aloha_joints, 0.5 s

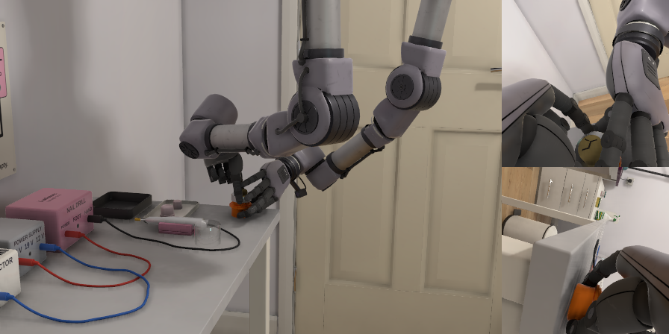R joints 1 -8 48 -111 75 -21, 351 72 18, 55 73 -41, -79 62 4, 68, tips 19 37 125, 24 86 126, 5 153 102, -20 145 97, -43 116 92. L joints -13 3 94 -141 62 132, 342 82 49, -14 -16 -98, -76 64 0, 23, tips 13 -19 124, 23 -71 125, 5 -44 64, -12 -42 57, -27 -39 53. Torso joints 639. Base. Camera -679 1114 455, 67 -70 -23, -72 -69 0
[-0.223, 0.054, 1.636, -2.468, 1.081, 2.310, 0.24, 0.013, -0.019, 0.124, 0.023, -0.071, 0.125, 0.005, -0.044, 0.064, -0.012, -0.042, 0.057, -0.027, -0.039, 0.053, 0.025, -0.134, 0.839, -1.935, 1.316, -0.365, 0.71, 0.019, 0.037, 0.125, 0.024, 0.086, 0.126, 0.005, 0.153, 0.102, -0.020, 0.145, 0.097, -0.043, 0.116, 0.092, 0.639, 0.000, 0.000, 0.000]

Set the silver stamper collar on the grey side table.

[-0.236, 0.052, 1.668, -2.478, 1.078, 2.342, 0.09, 0.017, -0.037, 0.120, 0.022, -0.054, 0.120, 0.005, -0.045, 0.062, -0.012, -0.042, 0.056, -0.027, -0.040, 0.051, 0.025, -0.135, 0.838, -1.936, 1.312, -0.367, 0.55, 0.022, 0.055, 0.119, 0.022, 0.066, 0.124, 0.005, 0.152, 0.102, -0.020, 0.145, 0.097, -0.043, 0.117, 0.091, 0.639, 0.000, 0.000, 0.000]
